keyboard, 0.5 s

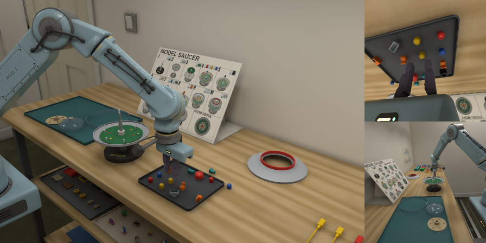R -41 501 803, 0 100 0, -73 0 68, 23. Base. Camera 552, 0 41 91, 100 0 0

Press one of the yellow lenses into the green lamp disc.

> a1 f16 w1
